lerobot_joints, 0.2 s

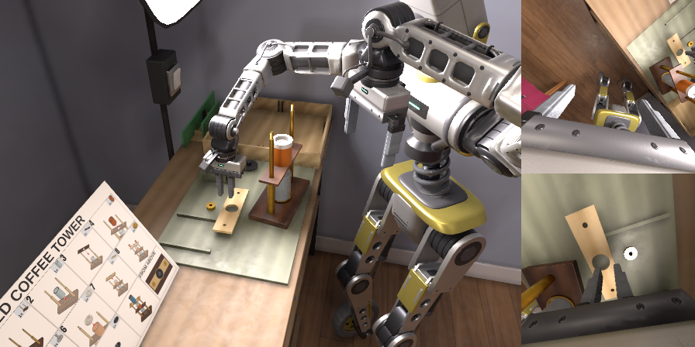R joints 81 50 -103 90 -95 67 -8, 475 -257 881, 4 6 -100, 77 -64 -1, 21. L joints 138 41 -98 112 133 -99 72, 313 138 1247, 0 0 -100, 0 -100 0, 110. Torso joints 470. Base. Camera 727 667 1664, -29 -74 -60, -93 37 -1
{"right_j1.pos": 80.9, "right_j2.pos": 49.7, "right_j3.pos": -102.6, "right_j4.pos": 90.4, "right_j5.pos": -95.3, "right_j6.pos": 66.9, "right_j7.pos": -8.4, "right_grip.pos": 19, "left_j1.pos": 138.0, "left_j2.pos": 40.9, "left_j3.pos": -97.7, "left_j4.pos": 112.1, "left_j5.pos": 132.5, "left_j6.pos": -98.8, "left_j7.pos": 72.1, "left_grip.pos": 100, "t1.pos": 470.0, "forward.pos": 0.0, "left.pos": 0.0, "turn_left.pos": 0.0}

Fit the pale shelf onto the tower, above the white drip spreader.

{"right_j1.pos": 79.4, "right_j2.pos": 47.6, "right_j3.pos": -102.7, "right_j4.pos": 86.6, "right_j5.pos": -94.8, "right_j6.pos": 65.7, "right_j7.pos": -15.1, "right_grip.pos": 19, "left_j1.pos": 138.0, "left_j2.pos": 40.9, "left_j3.pos": -97.7, "left_j4.pos": 112.1, "left_j5.pos": 132.5, "left_j6.pos": -98.8, "left_j7.pos": 72.1, "left_grip.pos": 100, "t1.pos": 470.0, "forward.pos": 0.0, "left.pos": 0.1, "turn_left.pos": 0.0}
